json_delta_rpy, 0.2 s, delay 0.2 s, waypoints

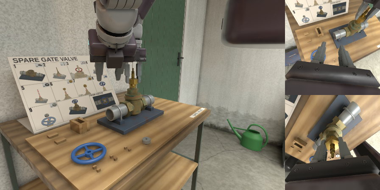R 488 5 182, 0 0 -100, -58 -81 0, 35. L 389 210 235, 60 -36 -71, -52 -85 -1, 38. Base. Camera 46 492 297, 60 -75 -26, -78 -63 2

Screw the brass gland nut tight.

{"right": {"position": {"x": 0.3, "y": 0.2, "z": -0.2}, "rotation": {"roll": 0.2, "pitch": -0.4, "yaw": -50.6}, "grip": 0.23}, "left": {"position": {"x": 0.1, "y": -0.2, "z": 0.1}, "rotation": {"roll": 0.0, "pitch": 0.2, "yaw": -0.1}}, "base": {"forward": 0.2, "left": -0.4, "turn_left": 0.0}}
